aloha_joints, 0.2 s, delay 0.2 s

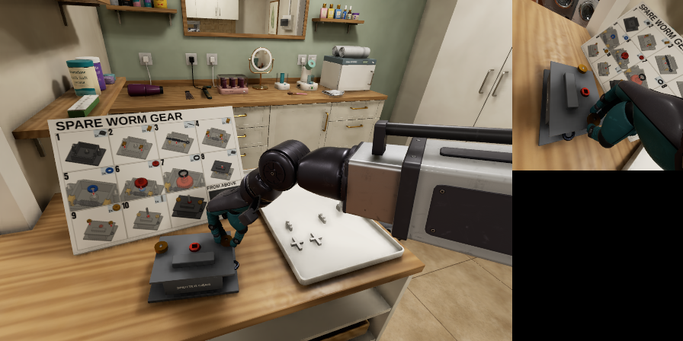R joints -59 81 40 4 -44 -6, 349 546 910, -1 -1 -100, 46 89 -1, 17, tips 15 29 122, 24 62 123, 5 61 123, -8 29 69, -16 30 60. Torso joints 696. Base. Camera -37 476 1297, 87 3 -50, 6 -100 4
[-1.029, 1.409, 0.040, 0.065, -0.775, -0.097, 0.18, 0.015, 0.029, 0.122, 0.024, 0.062, 0.123, 0.005, 0.061, 0.123, -0.008, 0.029, 0.069, -0.016, 0.030, 0.060, 0.696, 0.000, 0.000, 0.000]

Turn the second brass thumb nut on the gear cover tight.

[-1.196, 1.414, 0.062, -0.579, -1.061, 1.115, 0.03, 0.016, 0.041, 0.118, 0.022, 0.055, 0.121, 0.006, 0.054, 0.120, -0.008, 0.028, 0.065, -0.016, 0.030, 0.058, 0.696, 0.000, 0.000, 0.000]
